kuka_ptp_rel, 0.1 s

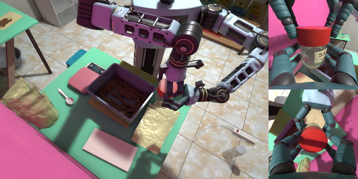R joints 127 22 -105 86 124 -93 57, 456 -59 346, 0 0 -100, 100 8 0, 57, tips 20 -36 130, 19 37 131, -19 37 131, -19 -36 131. L joints 95 40 -113 100 26 40 148, 456 -57 289, -8 -100 0, -100 8 1, 56, tips 18 36 131, 19 -37 131, -19 -38 131, -19 37 131. Torso joints 604. Base. Camera 772 -241 828, -54 10 -84, 10 99 5

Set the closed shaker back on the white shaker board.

R: PTP_REL {A1 1.28, A2 -0.36, A3 -1.65, A4 0.10, A5 1.30, A6 1.09, A7 10.70}
R: GRIP(41.7)
L: GRIP(41.6)
